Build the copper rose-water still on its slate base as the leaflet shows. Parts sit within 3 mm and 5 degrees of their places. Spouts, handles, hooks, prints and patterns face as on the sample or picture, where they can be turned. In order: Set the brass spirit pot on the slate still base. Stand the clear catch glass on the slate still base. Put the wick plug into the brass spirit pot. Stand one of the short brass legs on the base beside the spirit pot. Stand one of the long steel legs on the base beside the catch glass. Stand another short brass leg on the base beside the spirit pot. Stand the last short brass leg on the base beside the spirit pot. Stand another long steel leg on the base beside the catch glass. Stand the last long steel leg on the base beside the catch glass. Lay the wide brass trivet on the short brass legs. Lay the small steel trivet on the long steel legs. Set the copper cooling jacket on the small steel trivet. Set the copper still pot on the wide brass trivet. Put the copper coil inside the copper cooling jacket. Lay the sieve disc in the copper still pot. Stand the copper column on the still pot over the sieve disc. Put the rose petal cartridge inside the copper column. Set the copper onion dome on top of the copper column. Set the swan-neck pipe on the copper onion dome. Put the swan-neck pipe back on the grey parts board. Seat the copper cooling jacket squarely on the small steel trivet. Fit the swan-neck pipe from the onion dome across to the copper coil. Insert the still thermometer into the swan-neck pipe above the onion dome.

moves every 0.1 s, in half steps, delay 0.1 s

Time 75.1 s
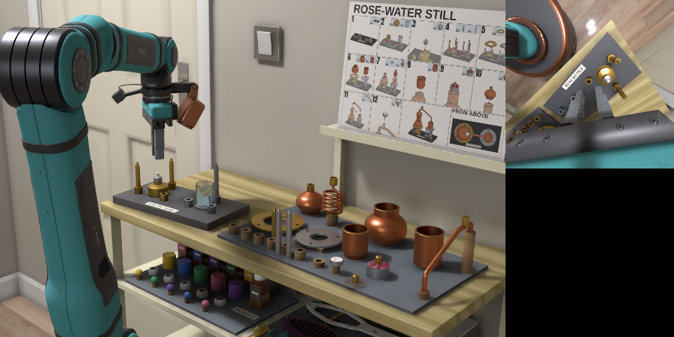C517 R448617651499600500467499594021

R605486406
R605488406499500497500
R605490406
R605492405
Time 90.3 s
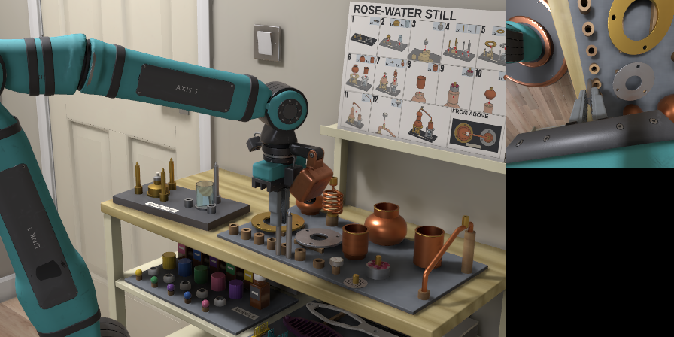C517 R513631582500600500565500576009

R494476502
R485466513
R471462528500498500500
R454462545500494500500
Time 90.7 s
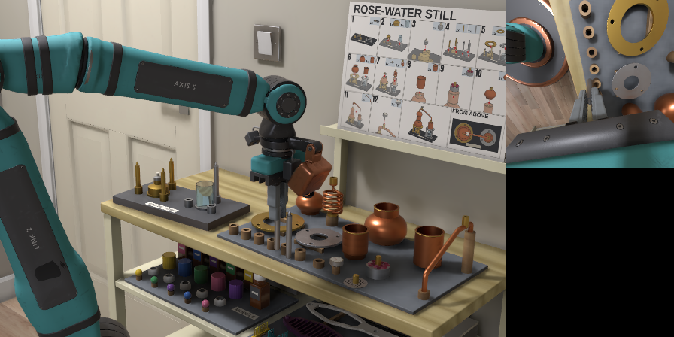C517 R512627584500600500565500576009

R440462559500492500500
R426462576500488500500
R415464588500484500500
R407468595501480502500
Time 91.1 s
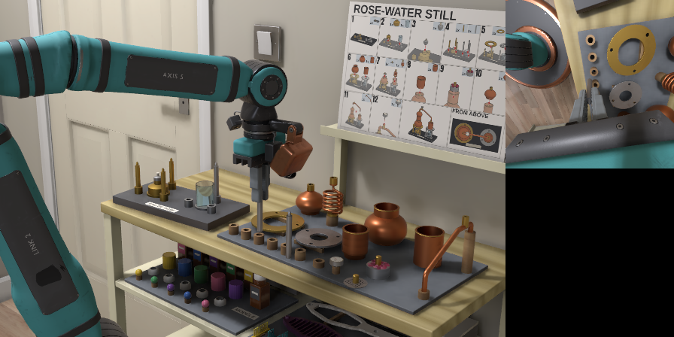C517 R502621594501600499562500579009

R404472598501478502500
R404476600501478502500
R405478602501478502500
R405482604503478501500
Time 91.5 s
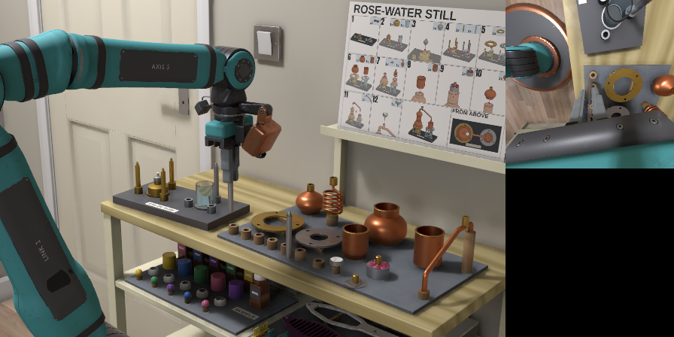C517 R487617610501600499551501586009

R406486605503480501500
R409494606501480502500
R416500605502482504500
R429508597502486504500
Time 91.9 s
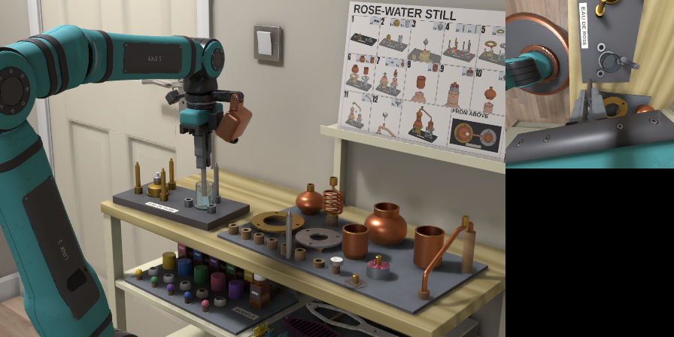C517 R472615628501600499541500591009

R444516583501490502500
R467524561
R486528540
R495526521
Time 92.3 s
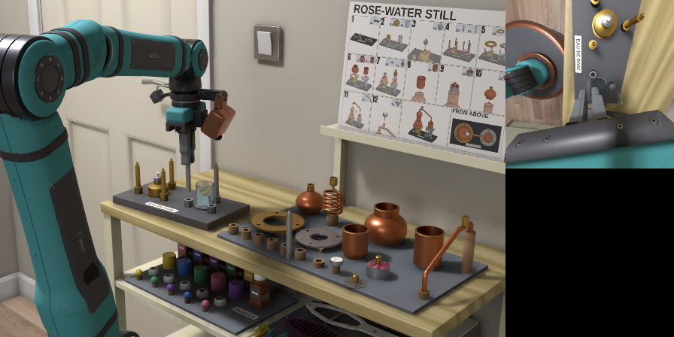C517 R464617640501600499536501593009

R499520509
hold
hold
hold
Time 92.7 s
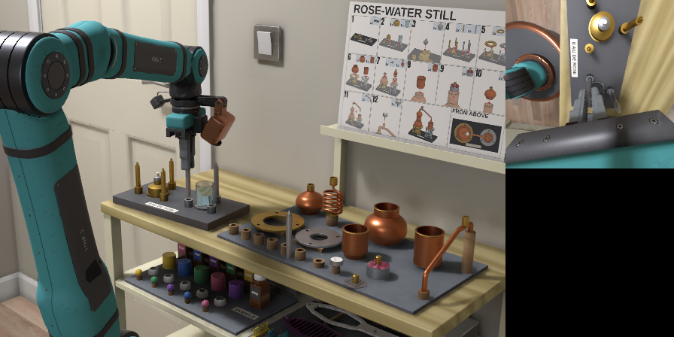C517 R464621643500600499536501593009

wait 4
R499500498503500501500
R499504498
R499508496
R499510498
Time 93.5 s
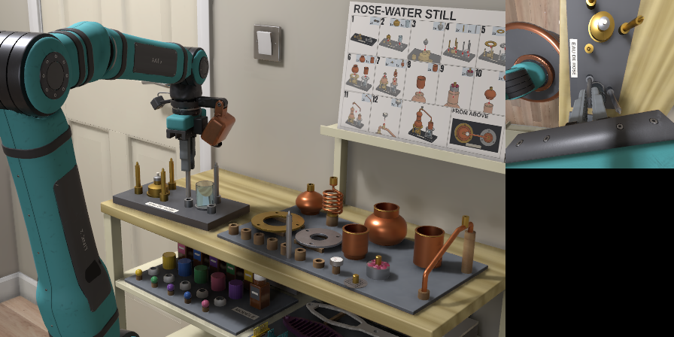C517 R464622643500600500536500593009

R499510498
R499510498
R499512498
R499512498
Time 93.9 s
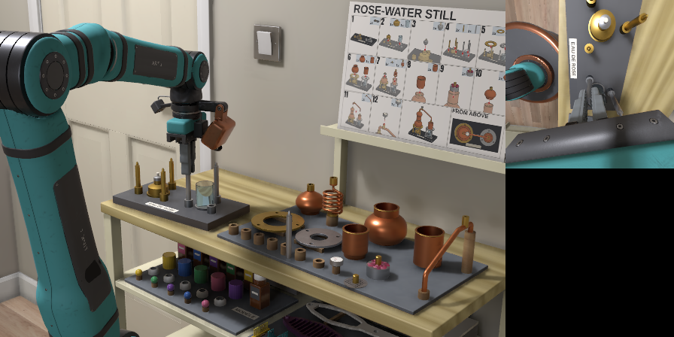C517 R464624643500600500536500593009

R499512498
R499512498
R499512498
R497510499
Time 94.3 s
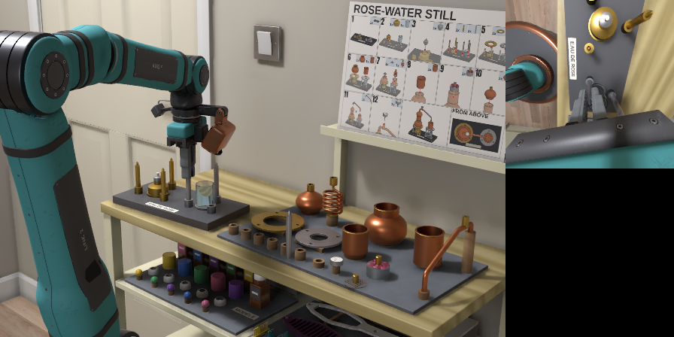C517 R464626643500600500536500593009

R497508499
hold
hold
R499498498
hold
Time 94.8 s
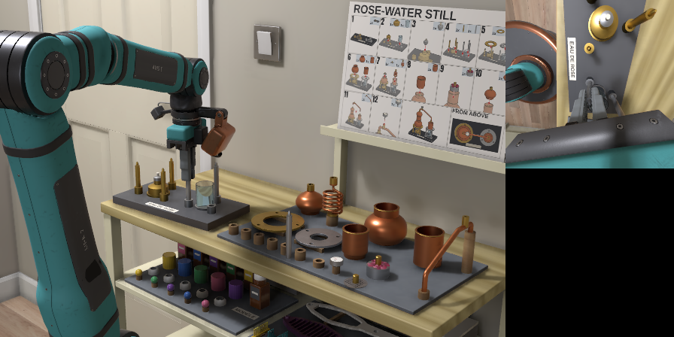C517 R464627643500600500536500593009

hold
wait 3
R499498498500500500512
hold
hold
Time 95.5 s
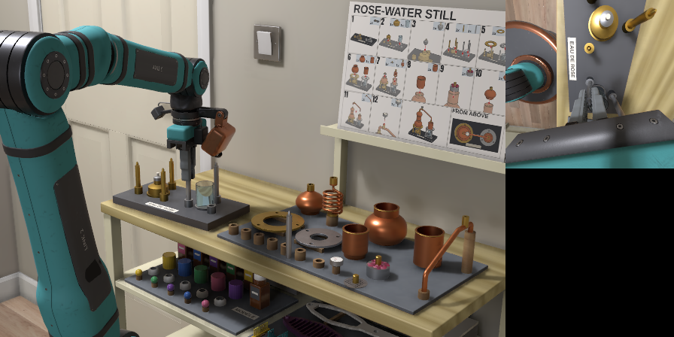C517 R464627643500600500536500593018

hold
R498498501
hold
hold
R499498498
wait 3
R499486498
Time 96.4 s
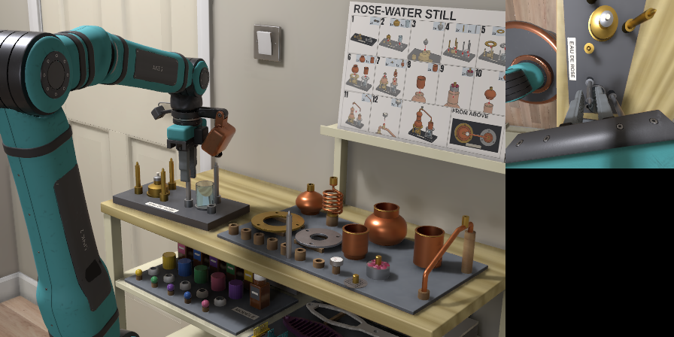C517 R464627643500600500536500593021

R497472499
R497454499
R499446498
R508444488
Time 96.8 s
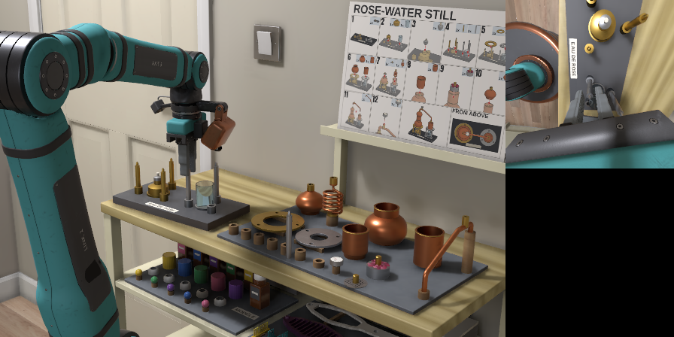C517 R464623643500600500536500593021

R519448476
R541456450500504500500
R559462426500508500500
R577468406500512500500
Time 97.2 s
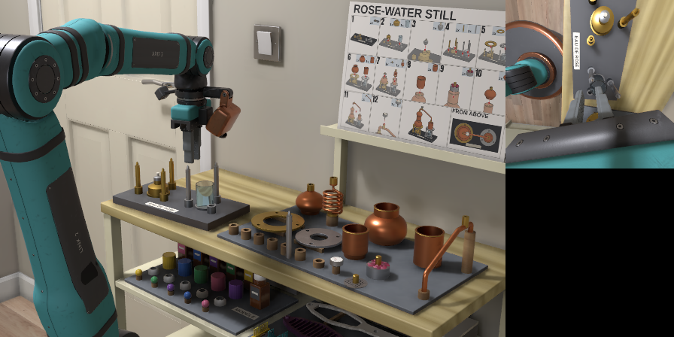C517 R468615638499600500537500593021

R584474397500516500500
R589478393499518498500
R589484392499520498500
R592488391499520498500
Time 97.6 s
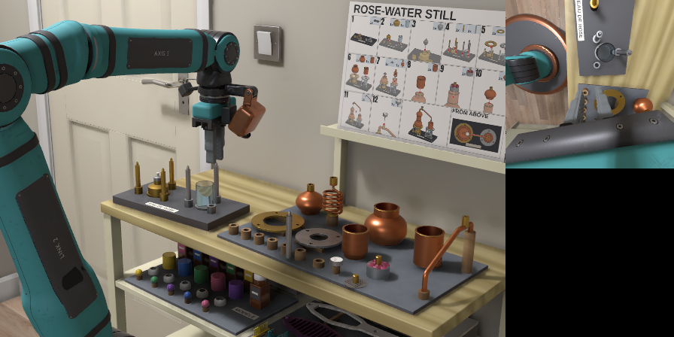C517 R480611624499600501544500590021

R591490390499520498500
R592494389498520497500
R591500390496520498500
R591506390496520498500
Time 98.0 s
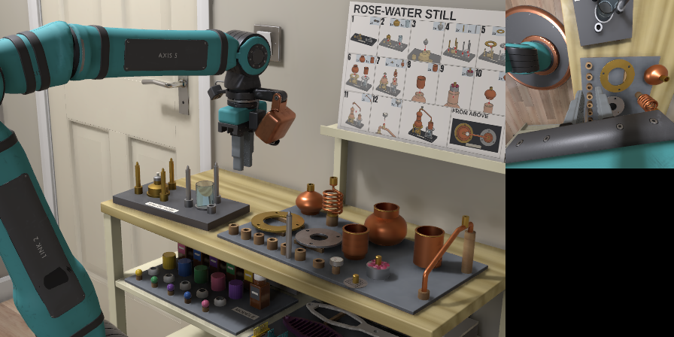C517 R497609604499600502555499584021

R590512391497520499500
R583520399499516498500
R572528410499512498500
R556536432497508497500
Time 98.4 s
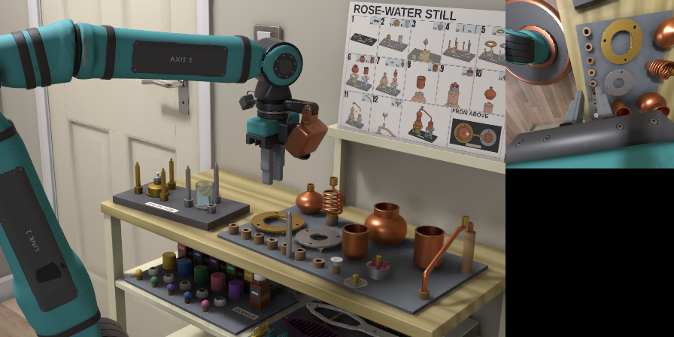C517 R512611587499600501563499578021

R539540453
R521536472
R510528487
hold
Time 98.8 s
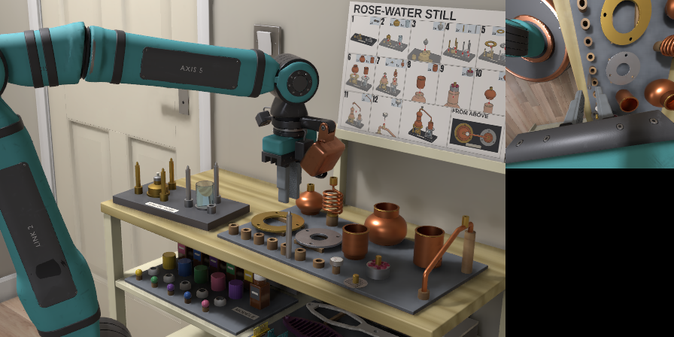C517 R518618579500600501565500576021

R500508500500500500500
R499502498
hold
R499498498
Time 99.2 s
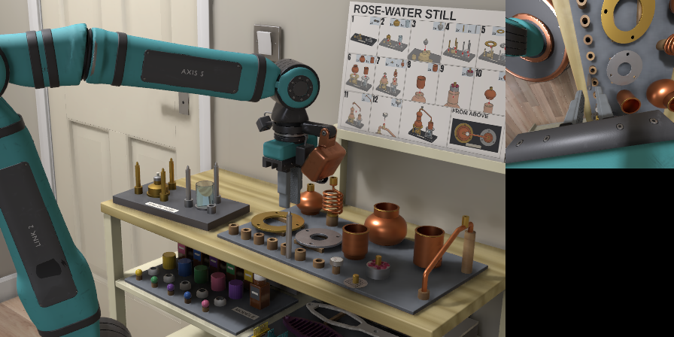C517 R518619579500600500565500576021

hold
R497504500
R497518500
R497534500
R499548498
R499552498
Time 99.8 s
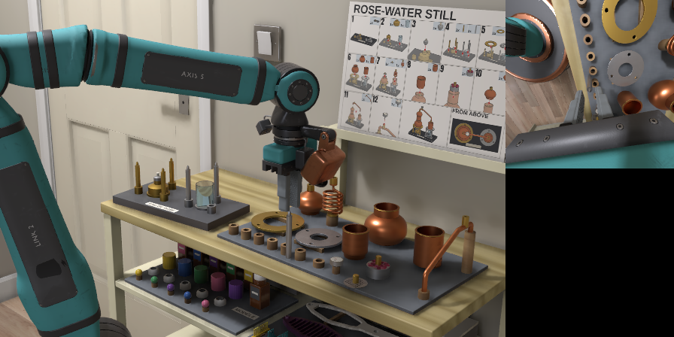C517 R518622579500600500565500576021

R499544498
R499528498
R499514498
hold
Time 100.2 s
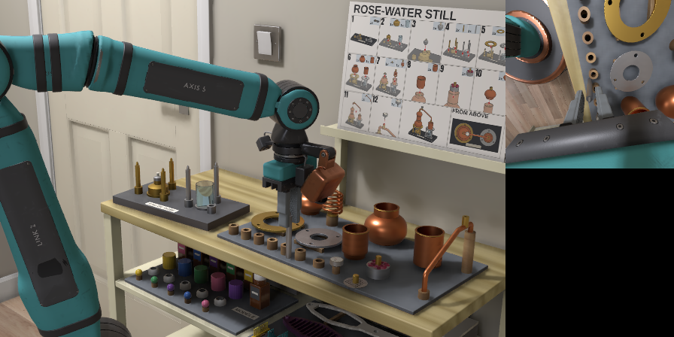C517 R518630579500600500565500576021

hold
R497498500499502498478
hold
hold
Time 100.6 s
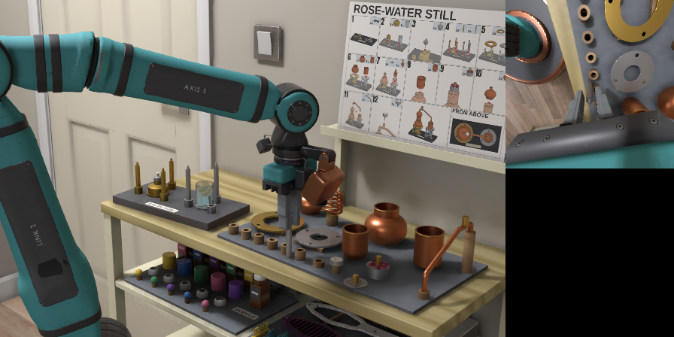C517 R518631579500600500565500576021

R499498498500500500500
hold
hold
hold
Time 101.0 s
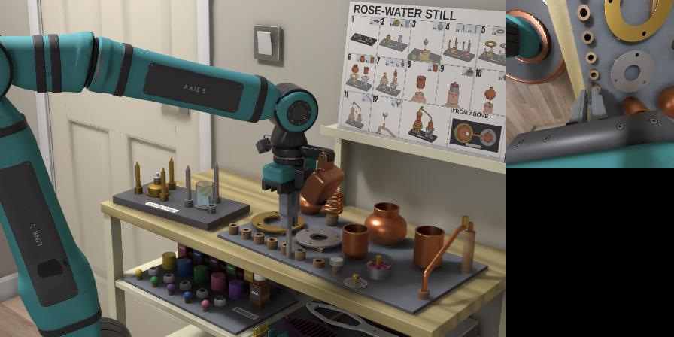C517 R518631579500600500566500575009

R499486498
R498474501
R491456511
R480446523
R460442548500504500500
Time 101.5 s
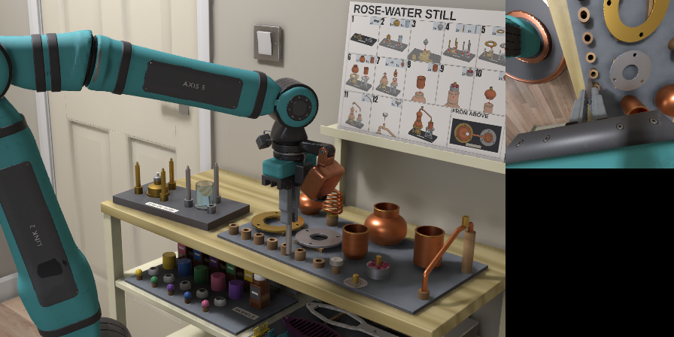C517 R518628579500600500566500575009

R443446574500506500500
R429456595501508501500
R421466604501510501500
R416474607501512501500
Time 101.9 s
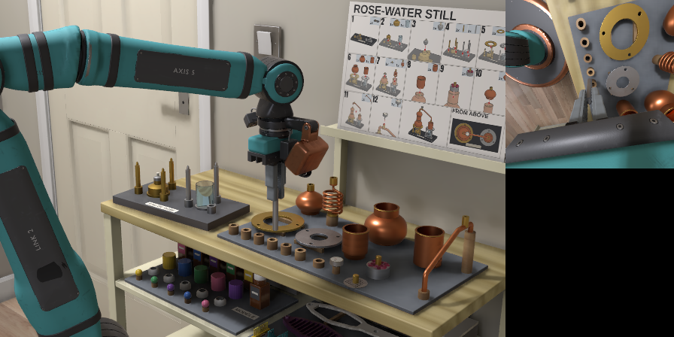C517 R510619590501600499568500573009

R414480610501512501500
R413484611501512501500
R414490611503512503500
R415496610503512503500
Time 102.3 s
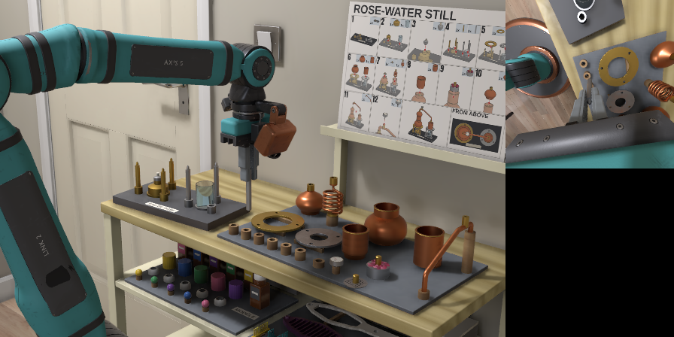C517 R497615608501600499573500569009

R418504604503510503500
R426510592502508501500
R436518577502506501500
R452524554
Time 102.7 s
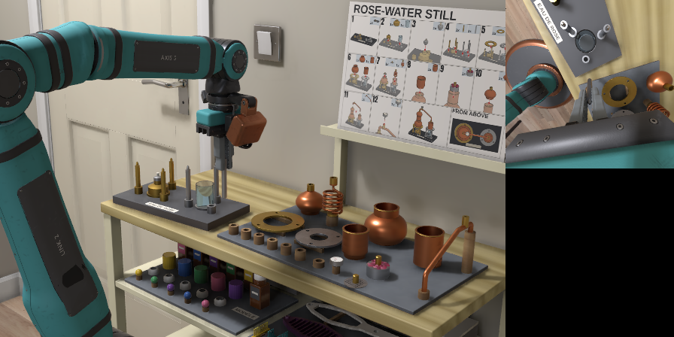C517 R484615625500600499577500564009

R469528531
R483526515
R492520506
hold
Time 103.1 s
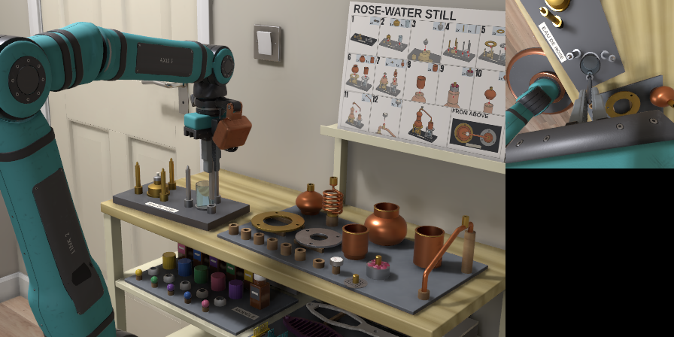C517 R478619632500600500578500563009

hold
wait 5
R500500497
R500504497501500498500
R501508496
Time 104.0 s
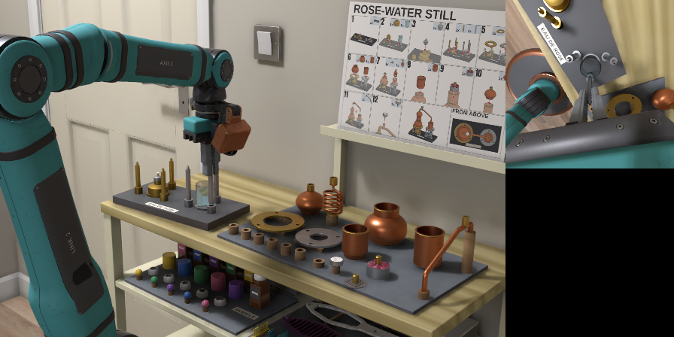C517 R477621633500600500578500563009

R500510497
R500512497
R498512499
R498512499
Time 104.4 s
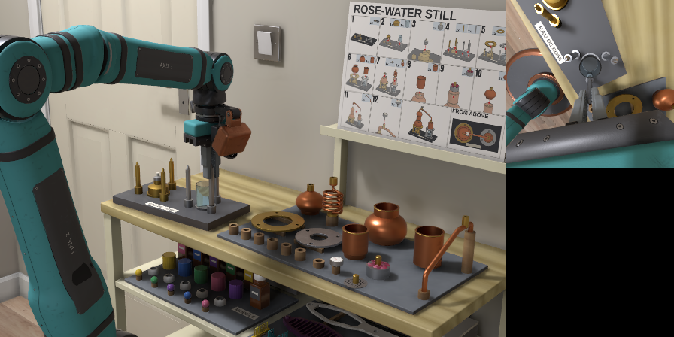C517 R477623632500600501578500563009

R498510499
R498510499
R498510499
R498510499
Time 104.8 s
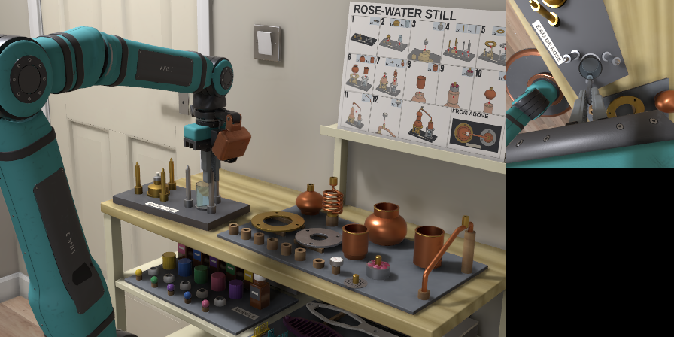C517 R477625632500600500578500563009

R498510499
R498508499
hold
hold
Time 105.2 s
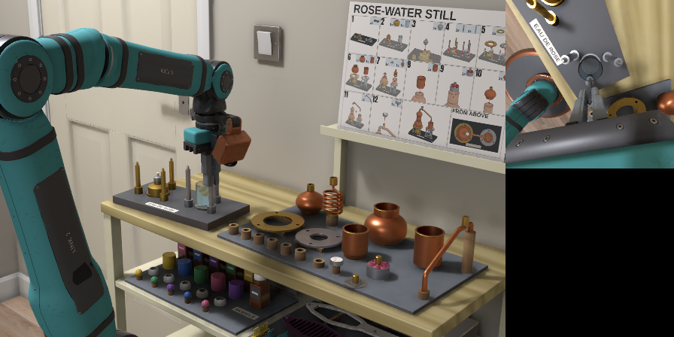C517 R477627632500600500578500563009

R498502499500500500512
hold
hold
hold
